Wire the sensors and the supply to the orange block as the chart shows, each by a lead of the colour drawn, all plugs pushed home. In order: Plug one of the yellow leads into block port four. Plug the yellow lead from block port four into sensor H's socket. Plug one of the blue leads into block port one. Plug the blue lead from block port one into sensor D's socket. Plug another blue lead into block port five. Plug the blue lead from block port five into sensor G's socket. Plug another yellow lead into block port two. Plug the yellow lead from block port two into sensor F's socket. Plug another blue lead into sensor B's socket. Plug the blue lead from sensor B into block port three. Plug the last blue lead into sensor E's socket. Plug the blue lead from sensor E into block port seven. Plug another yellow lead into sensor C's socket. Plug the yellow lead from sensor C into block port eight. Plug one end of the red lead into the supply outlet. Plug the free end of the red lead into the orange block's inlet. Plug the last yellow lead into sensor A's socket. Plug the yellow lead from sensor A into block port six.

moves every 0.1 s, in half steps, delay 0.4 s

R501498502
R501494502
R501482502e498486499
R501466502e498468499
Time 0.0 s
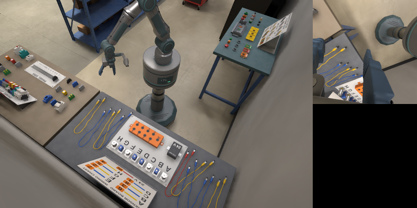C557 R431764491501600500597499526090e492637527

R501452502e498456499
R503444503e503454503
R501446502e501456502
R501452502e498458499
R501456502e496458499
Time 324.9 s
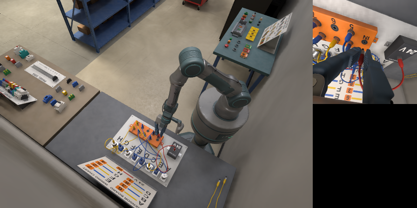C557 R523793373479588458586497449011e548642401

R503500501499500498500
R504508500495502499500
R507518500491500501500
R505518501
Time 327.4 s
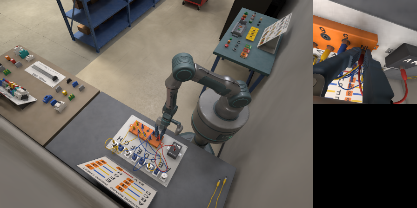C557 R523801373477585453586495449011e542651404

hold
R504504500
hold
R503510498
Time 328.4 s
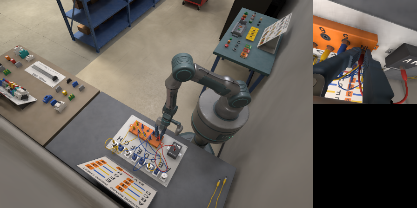C557 R523801373477585453586496449011e541651404

R503508498
R504504500
R504500500
hold
hold
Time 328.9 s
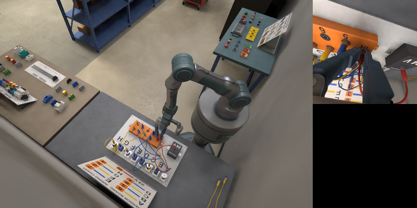C557 R523801373477585453586495449011e542651403

R504500500499500498510
R504500500501500497508
R503498498506500499500
R502498496513500499500
R500496496515500498500
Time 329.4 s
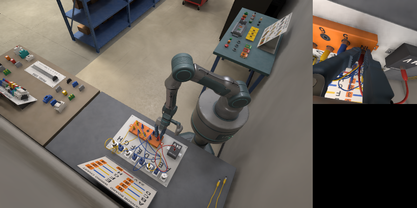C557 R523801373478586454586495449011e542651403

R500494496513500499500
R499496498509500499500
hold
hold
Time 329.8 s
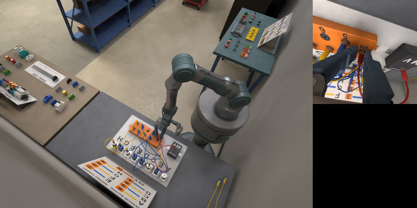C557 R523801373479589459586497449019e543649399

hold
R501498502500500500481
hold
hold
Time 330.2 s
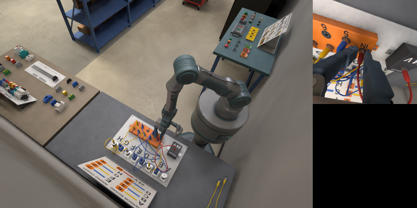C557 R523801372479591463586499449019e544648397

hold
hold
hold
hold
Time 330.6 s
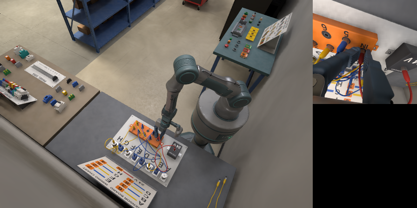C557 R523801372480591463586499449012e544648397

hold
R502498499
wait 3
R504498500
R503502498
R503506498
R503510498
R502512496500500500500
hold
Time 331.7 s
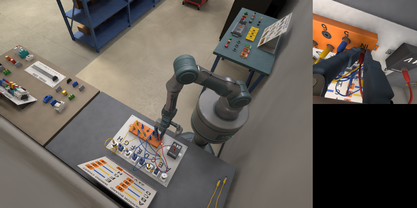C557 R523801372479591464586499449012e544648397

hold
R503506498
R503502498
R504498500
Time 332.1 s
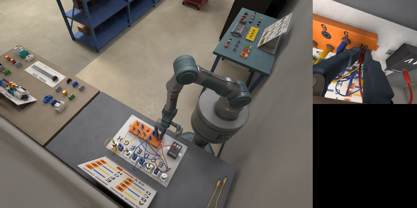C557 R523801372478590463586500448012e544648397

R504496500
hold
hold
R504496500500500500510
hold
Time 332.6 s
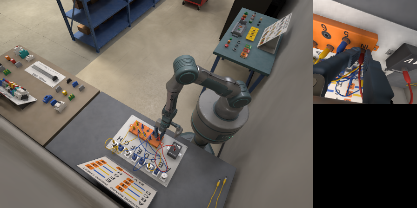C557 R523801372479591464586499448012e544648397

hold
hold
R503496501
R506494499
R511482503
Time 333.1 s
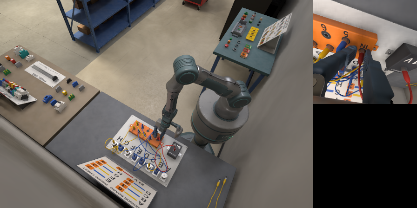C557 R523801372479591464586499448022e544648396

R514462512499502503500
R519438516504504502500
R524420513514506501500
R529408501525506499515
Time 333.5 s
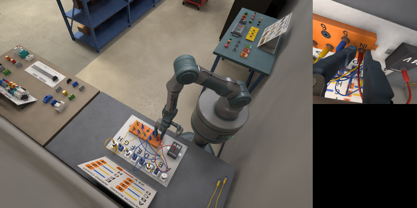C557 R524800372479591464586499448022e545646397

R533406484533504496500
R535416470534502494500
R538438463532502494500
R541454461528502491500
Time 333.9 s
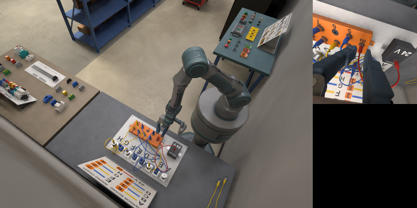C557 R528785375477593473584505446022e558631394

R548464456526500488500
R561470447528500484500
R568480440528500481500
R568488437530502480500
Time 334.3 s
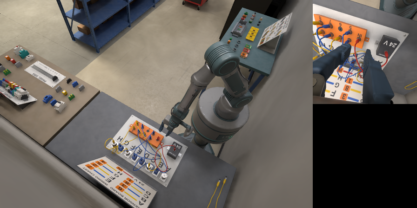C557 R535771368481598494583513446037e576617383

R568494440529504478500
R565496443529506478500
R563498444526508477500
R564498444525510477500
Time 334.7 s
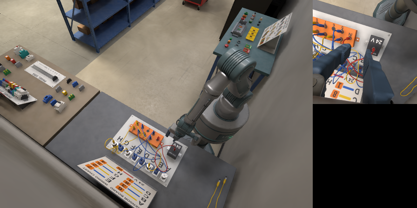C557 R547766356492599514584514448037e585616371

R562498446525512477500
R560496447525514476500
R558498448523514474500
R557498450522514474500
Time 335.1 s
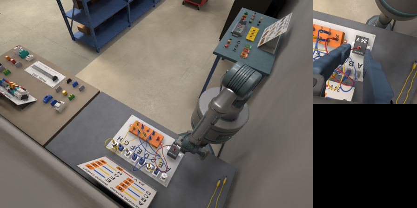C557 R560765344508594534584512446037e587622357

R556498451522514473500
R555496453521514473500
R548496458519512477500
R539498468515510481500
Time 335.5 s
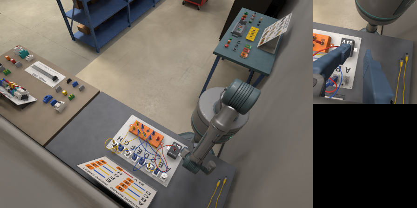C557 R572765333527584548580508441037e586631345

R526498480509508486500
R513498493
hold
hold
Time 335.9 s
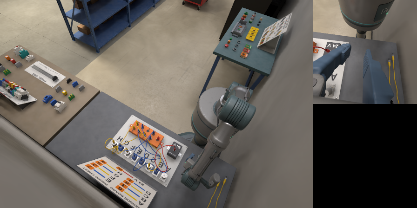C557 R582764323543571556576505435037e585642336

R501498504500500500500
hold
R501498504
hold
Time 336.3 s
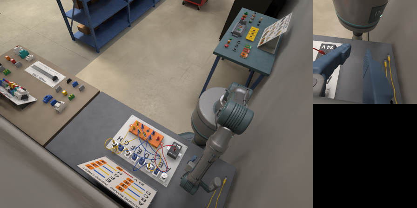C557 R583764322546569556575503434037e584643334

R501498504
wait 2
E500507
E500530
E500563
E500595
E500613
E500613
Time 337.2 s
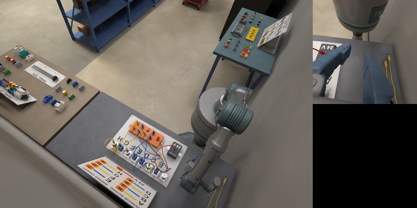C557 R583764323546569556575503434037e584643334

E500593
E500559
hold
hold
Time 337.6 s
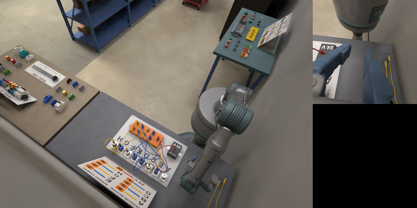C557 R583764323546569556575503434037e584643334

hold
hold
hold
hold
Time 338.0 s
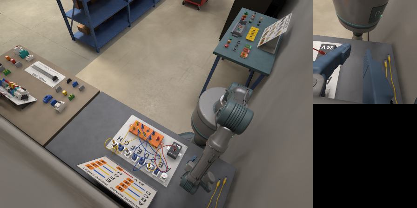C557 R583764323546569556575503434037e584643334

R521498490500494500500
R542498474501488499500
R566498456503488494500
R579502446505492490500
R583512446505494488500
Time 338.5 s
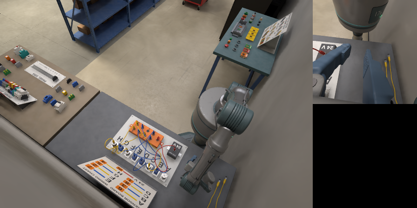C557 R584764322546569556576503435037e585643334

R582522448507496486500
R576538451509498485500
R569554455513502483500
R557572466513504484500
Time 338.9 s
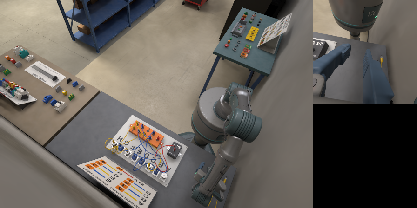C557 R599765311545564562580501441037e594649325

R547582474513508484500
R536588482513512483500
R527590486513512483500
R519578492508508489500
